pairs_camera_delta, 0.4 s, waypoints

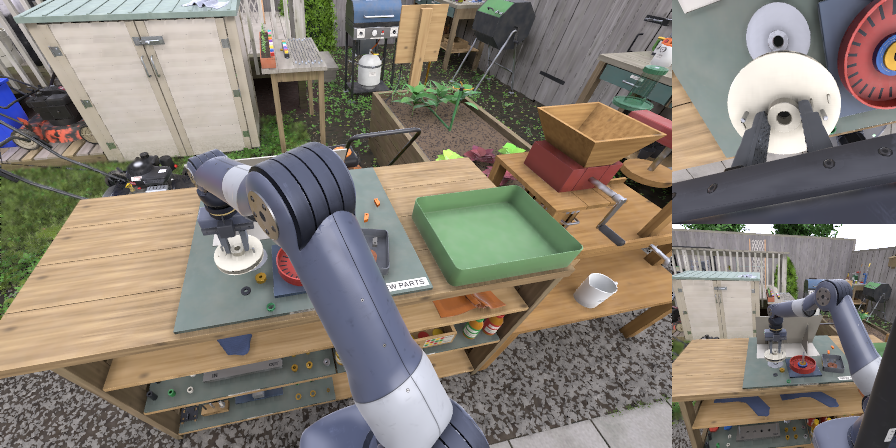R -246 56 733, -1 72 70, 98 -14 15, 33. Base. Camera 690, 0 -72 -70

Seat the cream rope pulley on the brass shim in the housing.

position x=+145 y=-49 z=-6 rotation rx=+0.0 ry=+0.2 rz=-0.2 grip=-33 | base forward=+0 left=+0 turn_left=+0.0
